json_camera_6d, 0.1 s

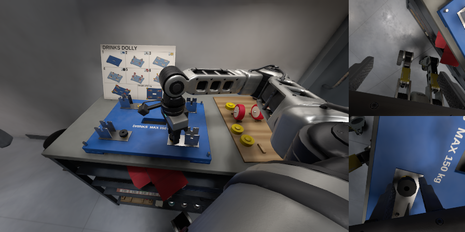R -3 71 423, 0 75 67, -39 -61 69, 40. L -327 58 160, 0 74 67, 83 -37 42, 110. Base. Head -34 42. Camera 1259, 0 -74 -67
{"right": {"position": [-0.003, 0.071, 0.423], "rotation": [-0.922, 0.258, -0.288, -0.386, -0.615, 0.688], "gripper": 0.040}, "left": {"position": [-0.327, 0.058, 0.160], "rotation": [-0.560, -0.553, 0.617, 0.829, -0.374, 0.416], "gripper": 0.110}, "base": [0.000, 0.000, 0.000], "head": [-0.593, 0.731]}

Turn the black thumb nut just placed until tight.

{"right": {"position": [-0.003, 0.071, 0.423], "rotation": [-0.626, 0.520, -0.580, -0.780, -0.417, 0.467], "gripper": 0.040}, "left": {"position": [-0.327, 0.058, 0.160], "rotation": [-0.559, -0.553, 0.617, 0.829, -0.374, 0.416], "gripper": 0.110}, "base": [0.000, 0.000, 0.000], "head": [-0.593, 0.732]}
